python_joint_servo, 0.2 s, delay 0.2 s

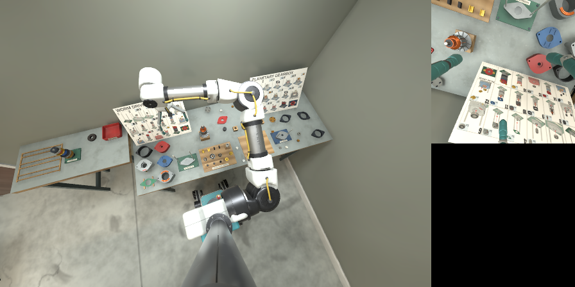R joints 119 13 -92 91 114 -93 4, 555 73 301, 0 0 -100, 27 96 0, 153, tips 0 -80 200, 73 42 199, -73 42 199. Torso joints 310. Base. Camera 89 -21 1009, 34 -12 -93, -33 -94 0
arm.servo_j([2.080, 0.221, -1.606, 1.592, 1.997, -1.622, 0.075])
arm.gripper.move(0.153)
arm.move_thumb(0.000, -0.080, 0.200)
arm.move_index(0.073, 0.042, 0.199)
arm.move_middle(-0.073, 0.042, 0.199)
torso.move(0.310)
base.move(0.000, 0.000, 0.000)

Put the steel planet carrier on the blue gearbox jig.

arm.servo_j([2.000, 0.347, -1.724, 1.598, 1.897, -1.534, 0.220])
arm.gripper.move(0.127)
arm.move_thumb(0.000, -0.067, 0.200)
arm.move_index(0.062, 0.036, 0.200)
arm.move_middle(-0.062, 0.036, 0.200)
